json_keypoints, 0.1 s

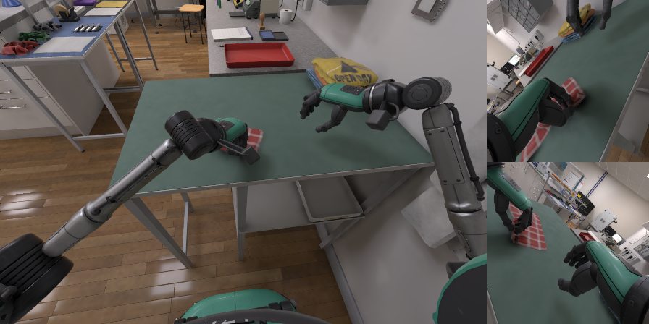R 499 -250 988, 27 19 -94, 77 54 33, 36, tips 15 21 124, 21 72 125, 4 72 125, -13 73 121, -28 75 109. L 478 -52 922, 17 -12 -98, -81 55 -20, 0, tips 18 -44 121, 22 -58 126, 4 -57 125, -13 -53 122, -28 -55 109. Base. Head -8 45. Camera 124 -11 1313, 62 -10 -78, -14 -99 1
{"right": {"points": [466.1, -273.1, 1101.1, 477.4, -265.6, 978.6, 520.5, -235.2, 997.2], "thumb": [15.2, 21.3, 124.0], "index": [21.2, 72.0, 125.4], "middle": [4.1, 72.3, 125.3], "ring": [-12.6, 73.0, 121.4], "little": [-27.6, 74.7, 109.4]}, "left": {"points": [458.3, -38.1, 1039.4, 470.3, -46.6, 919.9, 486.6, -57.5, 923.9], "thumb": [17.8, -44.1, 121.4], "index": [22.0, -58.0, 125.6], "middle": [4.0, -57.3, 124.8], "ring": [-12.7, -52.5, 121.7], "little": [-27.5, -54.6, 109.2]}, "base": [0.0, 0.0, 0.000], "head": [-0.140, 0.785]}

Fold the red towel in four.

{"right": {"points": [465.9, -273.1, 1101.1, 477.3, -265.6, 978.6, 520.3, -235.3, 997.2], "thumb": [15.3, 21.1, 124.1], "index": [21.2, 71.5, 125.4], "middle": [4.0, 72.7, 125.3], "ring": [-12.6, 72.9, 121.4], "little": [-27.6, 74.6, 109.4]}, "left": {"points": [447.6, -30.1, 1039.1, 460.8, -41.0, 919.9, 476.2, -53.0, 924.4], "thumb": [18.4, -62.9, 112.3], "index": [20.2, -42.6, 119.2], "middle": [4.0, -50.4, 121.8], "ring": [-12.7, -52.8, 121.7], "little": [-27.5, -53.6, 109.2]}, "base": [0.1, 0.0, 0.000]}
